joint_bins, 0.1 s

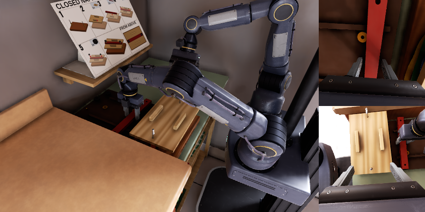R joints -68 37 -55 91 38 69 -84, 430 49 215, 1 43 -90, 100 -2 0, 95. L joints 4 55 19 63 -37 71 -71, 610 171 37, 0 -1 -100, -100 6 0, 50. Torso joints 437. Base. Camera 161 797 680, 35 -71 -61, -89 -45 1

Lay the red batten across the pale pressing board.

128 128 128 128 128 128 128 220 128 128 128 128 128 128 128 86 128 128 128 128
